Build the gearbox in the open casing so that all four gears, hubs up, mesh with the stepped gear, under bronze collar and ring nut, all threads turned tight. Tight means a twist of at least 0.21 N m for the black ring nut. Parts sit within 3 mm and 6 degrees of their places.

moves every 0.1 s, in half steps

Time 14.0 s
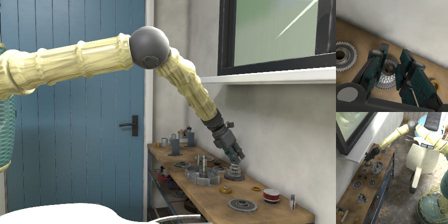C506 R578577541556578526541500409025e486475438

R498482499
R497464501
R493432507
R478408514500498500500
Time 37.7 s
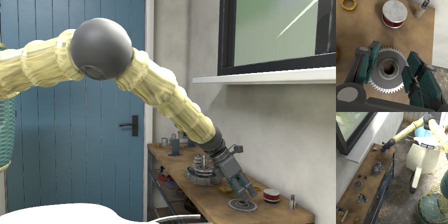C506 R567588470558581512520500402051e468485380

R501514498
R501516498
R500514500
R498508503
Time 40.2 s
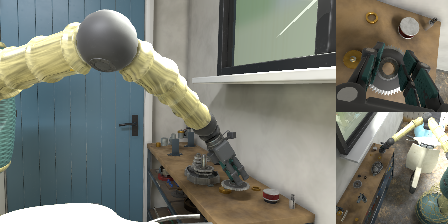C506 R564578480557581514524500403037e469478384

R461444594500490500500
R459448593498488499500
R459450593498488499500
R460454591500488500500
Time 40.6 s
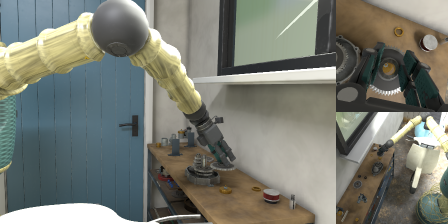C506 R555565502555581519533499406037e473469395

R461458590502488501500
R464462589503488499500e512484539
R466470586500490500500e513484545
R470490576500490500500e514486551
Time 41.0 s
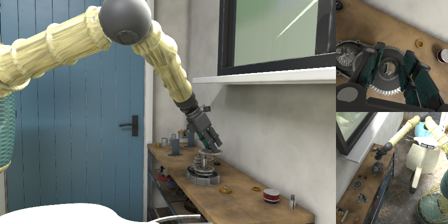C506 R546557523554581523541499409037e476463406

R478506565502490501500
R486522539
R490526518
R493516507501498498500
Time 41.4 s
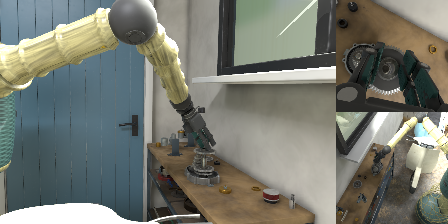C506 R543561532552581526545500411037e478462415

hold
hold
hold
hold
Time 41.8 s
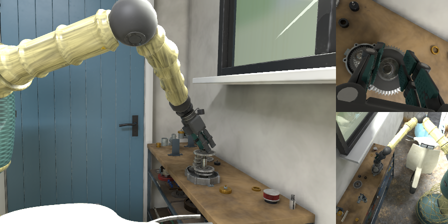C506 R543562533552581527546500411037e479463415

hold
R497506501
R497520501500498500500
R497536501
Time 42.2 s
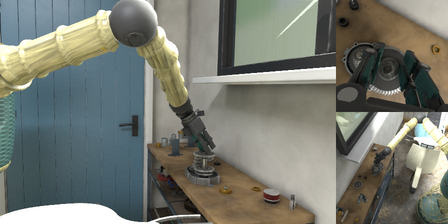C506 R543564533552581527546500411037e479464415

R497544501
R497540501
R497532501
R497522501
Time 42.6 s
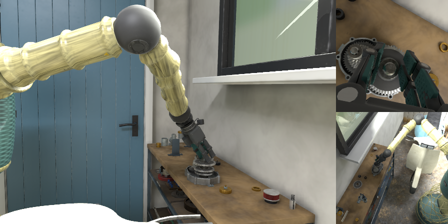C506 R543574533552581527546500411037e481468418

R498514499
R498506499
R497502501500500500510
R497500501500500500509
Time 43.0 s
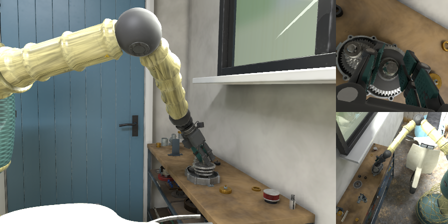C506 R543576533552581527546500411039e481469418

hold
hold
hold
hold
R497482501
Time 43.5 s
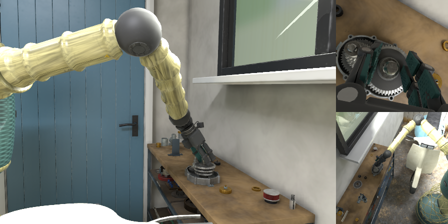C506 R543576533552581527546500411046e481469418

R499464502
R499444504
R500436510
R505446539498498499500
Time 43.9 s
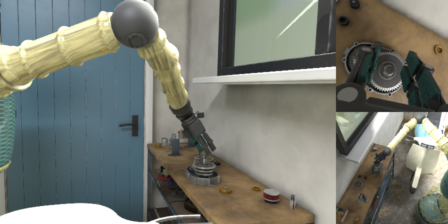C506 R543564535552581528546500411046e480464417

R509466569498496499505
R512490593500496500500
R514504601501496498500
R511514602502496497500
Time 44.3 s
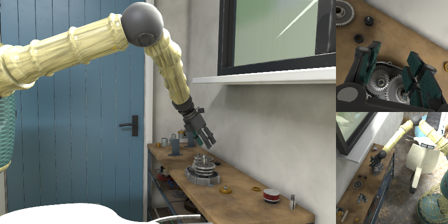C506 R546563555552580529549500413051e482461434

R512520600502494497500
R512522600501494498500
R514526601501494498500
R512528600
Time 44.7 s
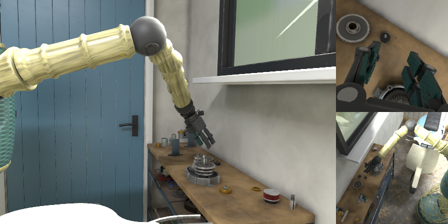C506 R549567574551580532552500415051e484464456

R512530597502496497500
R512530600502494497500
R513532598502494497500
R513536598502494497500
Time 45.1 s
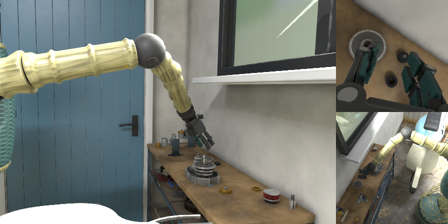C506 R552575598551579534556500417051e483472477

R511538594
R511542584501496498500
R510546574502496497500
R506544548
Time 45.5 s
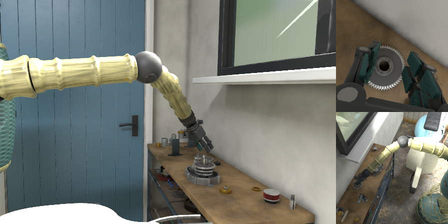C506 R554584616551578536558500419051e480485495

R503536521501498498500
R502518504
hold
hold
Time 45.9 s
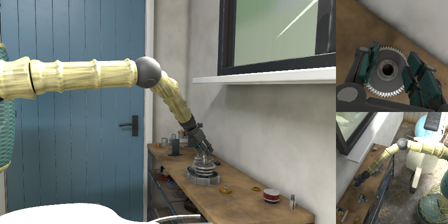C506 R554588617551578537559500419051e480489499

R500508500
R500514500
R500518500
R500514500
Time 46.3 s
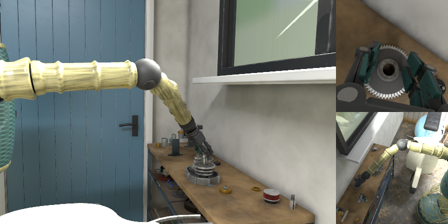C506 R554591617551578537559500419051e480491499

R500508500
hold
hold
R498500499500500500475
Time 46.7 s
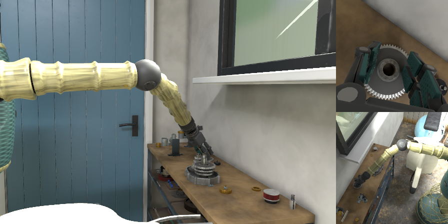C506 R554592617551578537559500419051e479491499

hold
hold
hold
hold
hold
